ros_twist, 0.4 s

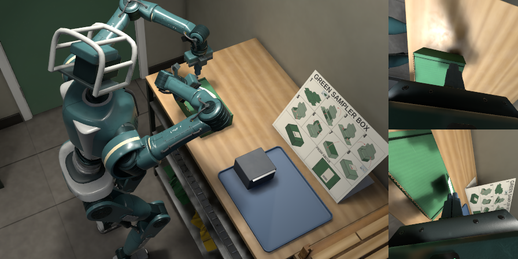R 434 -22 168, 75 -10 -65, 65 -10 76, 0. L 492 132 122, -1 0 -100, 100 2 -1, 0. Base. Camera -161 -985 1490, 30 51 -81, 88 -47 3

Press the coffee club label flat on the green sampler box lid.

right_twist: {linear: {x: -0.002, y: 0.021, z: -0.010}, angular: {x: -0.02, y: -0.22, z: 0.32}}
right_gripper: {position: 0.000}
left_twist: {linear: {x: 0.000, y: 0.000, z: 0.000}, angular: {x: 0.00, y: 0.00, z: 0.00}}
left_gripper: {position: 0.001}
cmd_vel: {linear: {x: 0.000, y: 0.000}, angular: {z: 0.000}}
